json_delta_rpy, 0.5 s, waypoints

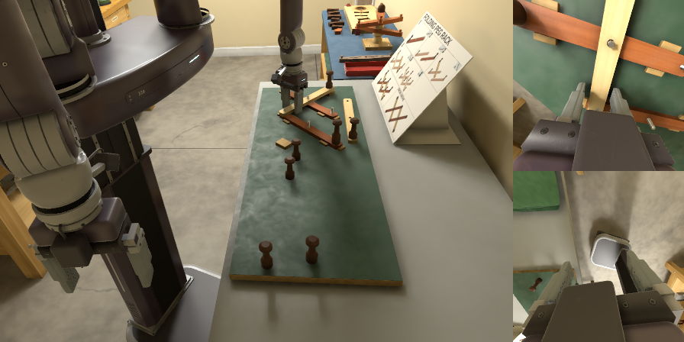R 270 -363 228, 0 0 -100, -88 -47 0, 94. L 207 487 45, 1 -1 -100, 93 -38 1, 45. Base. Camera 608 -536 633, -38 69 -61, 90 43 -7

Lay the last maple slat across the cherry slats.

{"right": {"position": {"x": 0.2, "y": 0.4, "z": 0.0}, "rotation": {"roll": 0.1, "pitch": 0.0, "yaw": 0.0}}, "left": {"position": {"x": 15.9, "y": 5.0, "z": 59.6}, "rotation": {"roll": 0.5, "pitch": 0.9, "yaw": 6.3}, "grip": 0.49}}
